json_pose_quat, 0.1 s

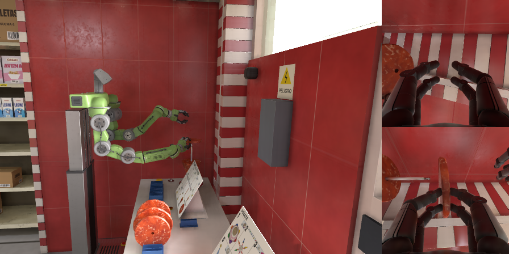R 676 81 409, 50 87 6, -6 -4 100, 8, tips 19 -11 145, 18 13 146, -18 13 146, -18 -11 145. L 667 170 589, 87 43 -26, 23 11 97, 23, tips 19 19 146, 18 -20 147, -18 -20 147, -18 20 147. Base. Camera 484 -1811 864, 11 98 -17, 99 -11 1
{"right": {"position": [0.676, 0.081, 0.409], "rotation": [0.201, 0.164, 0.664, 0.701], "gripper": 0.008, "thumb": [0.019, -0.011, 0.145], "index": [0.018, 0.013, 0.146], "middle": [-0.018, 0.013, 0.146], "ring": [-0.018, -0.011, 0.145]}, "left": {"position": [0.667, 0.170, 0.589], "rotation": [0.321, 0.420, 0.674, 0.516], "gripper": 0.023, "thumb": [0.019, 0.019, 0.146], "index": [0.018, -0.020, 0.147], "middle": [-0.018, -0.020, 0.147], "ring": [-0.018, 0.020, 0.147]}, "base": [0.000, 0.000, 0.000]}

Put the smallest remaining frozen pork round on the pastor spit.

{"right": {"position": [0.681, 0.117, 0.397], "rotation": [0.194, 0.172, 0.641, 0.723], "gripper": 0.000, "thumb": [0.019, 0.018, 0.127], "index": [0.018, -0.031, 0.113], "middle": [-0.018, -0.031, 0.114], "ring": [-0.018, 0.029, 0.117]}, "left": {"thumb": [0.019, 0.020, 0.147], "index": [0.018, -0.020, 0.146], "ring": [-0.018, 0.020, 0.146]}, "base": [0.000, 0.000, -0.001]}
